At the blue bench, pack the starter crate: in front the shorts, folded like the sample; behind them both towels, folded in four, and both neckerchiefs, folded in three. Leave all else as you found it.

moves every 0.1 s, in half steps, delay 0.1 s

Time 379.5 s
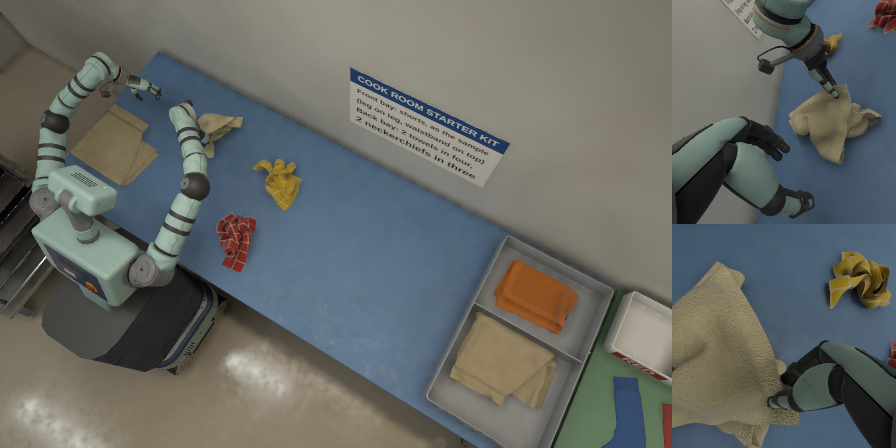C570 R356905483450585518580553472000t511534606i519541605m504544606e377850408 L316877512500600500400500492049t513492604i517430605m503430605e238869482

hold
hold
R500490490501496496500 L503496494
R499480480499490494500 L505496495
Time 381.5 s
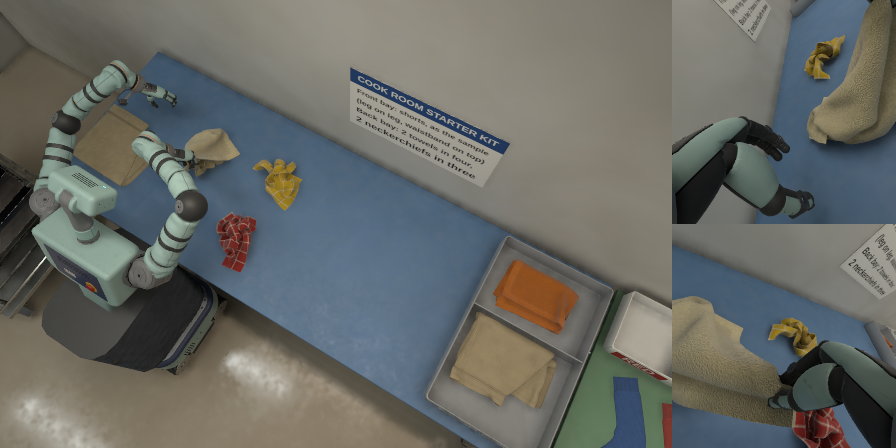C570 R358882445488599499597512521000t511534605i519540605m504544606e385826382 L331880506500600500400500492049t513492604i517430605m503430605e247870482

R503484458502488490500 L518504487
R503488470499490492500 L514502490
R501494484
R499496494
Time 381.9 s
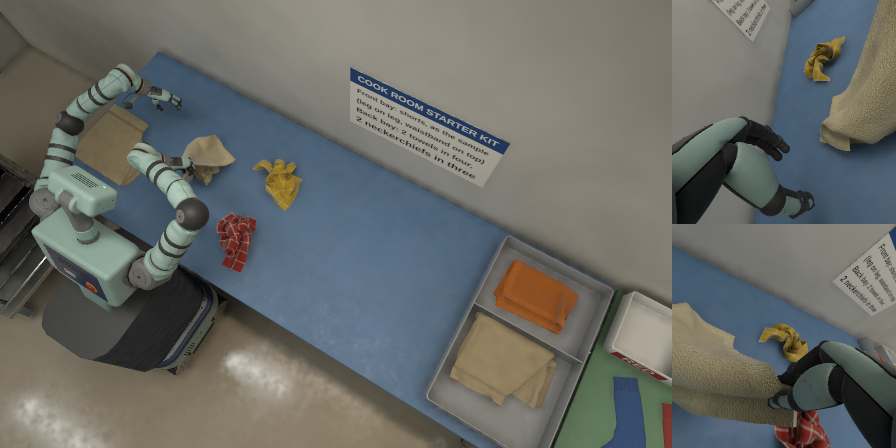C570 R359880437495600499595505530000t511534605i519540605m504544606e387823375 L335882504500600500400500492049t513492604i517430605m503430605e250870481

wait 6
R498496498
hold
hold
L514500490t500496500i500503500m500503500
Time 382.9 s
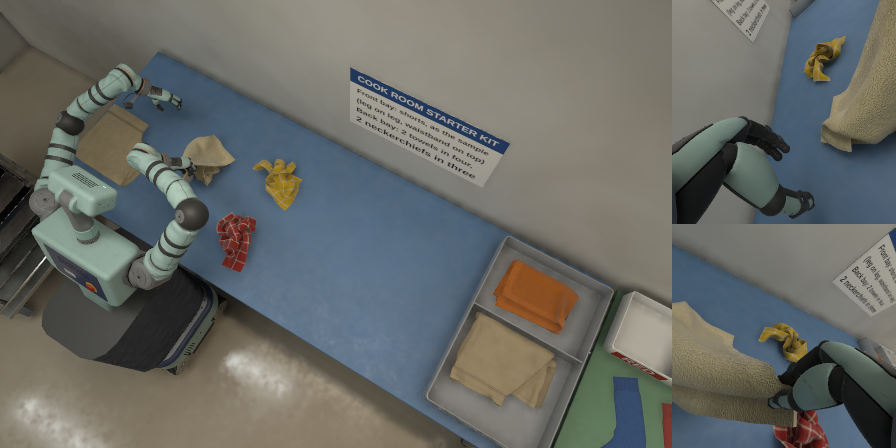C570 R359879437495600498595505529000t511534605i519540605m504544606e387823374 L335882504500600500400500492049t513492604i517430605m503430605e250871481

L529504482500502502500t500495500m500501500
R500498498 L546508477t501483498i500510499m500505499
L557510471502502500500t500497500i500503500m500504500
L560514467502502500500t501488498i500508499m500505499
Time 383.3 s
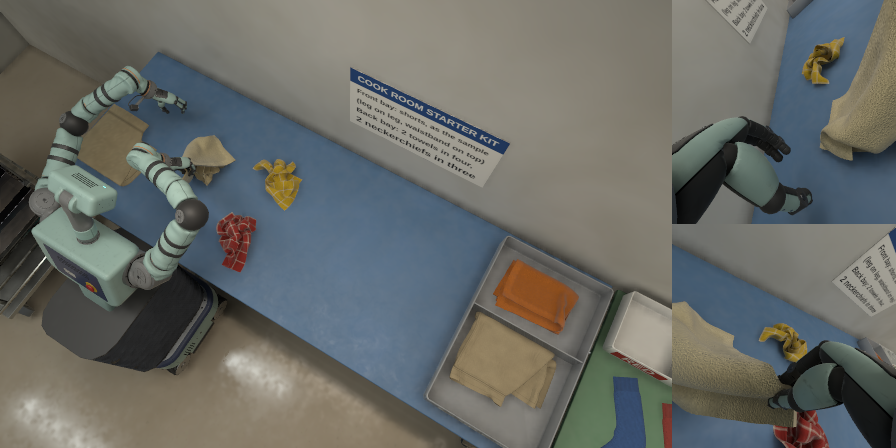C570 R359879437495600498595505529000t511534605i519540605m504544606e387823374 L343884501499600500400499493035t513482604i517436605m503433605e259871480

L558516469500504502500t499506501i500498501m500501501
L555516470
L553518470502502500500
L551520470502502500500i500499500
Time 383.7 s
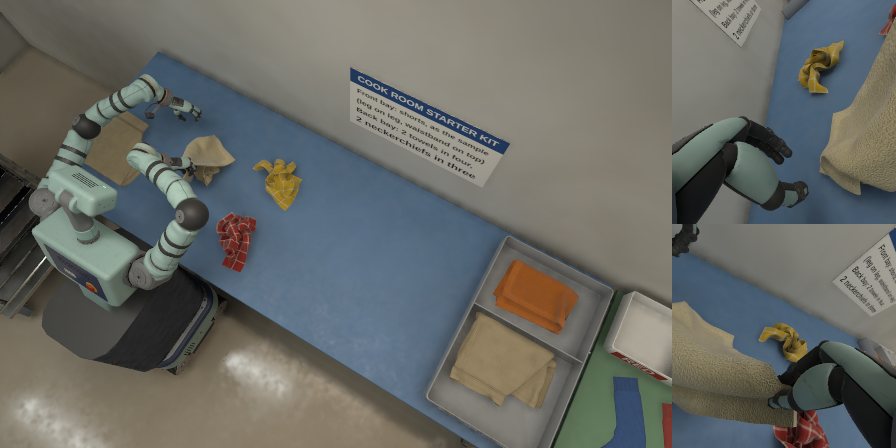C570 R359879437495600498595505529000t511534605i519540605m504544606e387823374 L354887495498600499400498495035t513483604i517436605m503435605e267871478

L549520469500502500500
L545520469500502500500
L543522468502502502500
L541524468502504502500
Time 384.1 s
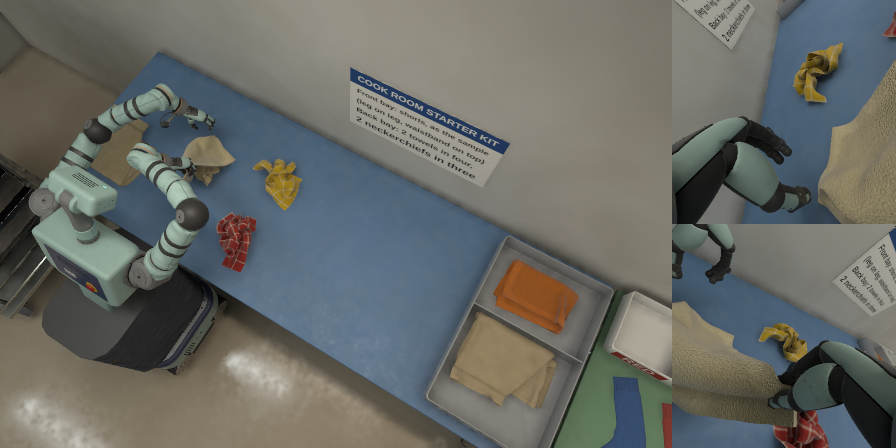C570 R359879437495600498595505529000t511534605i519540605m504544606e387823374 L366893489497600500400497497039t512486604i517435606m503435606e277873474

L541526468500504502500
L542528466500504502500
L542530464
L540532466502504502500
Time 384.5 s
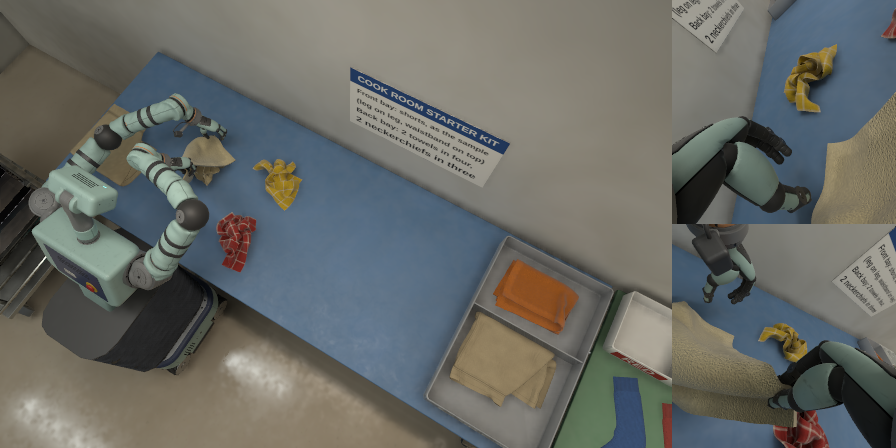C570 R359879437495600498595505529000t511534605i519540605m504544606e387823374 L376899482494600500400494500039t512487604i517435606m503435606e287874468

L537532469
L530532474500504502500
L521532479500504502500
L512530486
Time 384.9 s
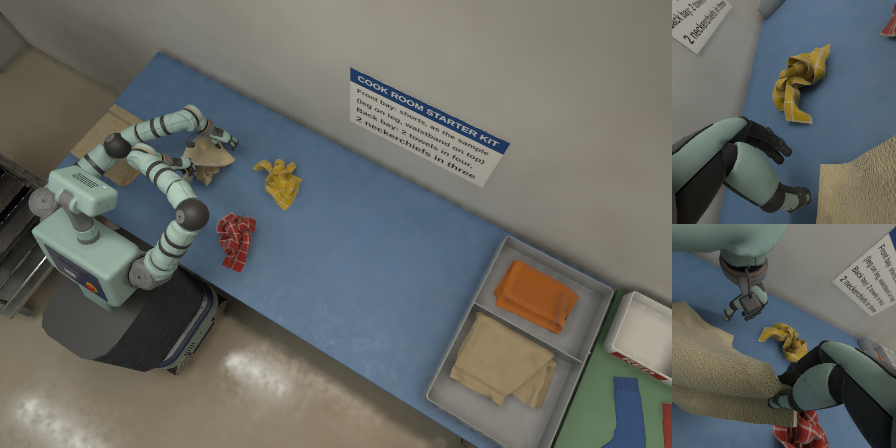C570 R359879437495600498595505529000t511534605i519540605m504544606e387823374 L385907476492600500400492503039t512487604i517435606m503435606e295876461

L503528492502502500500
L497526495500502500500
L494526497
L494526497
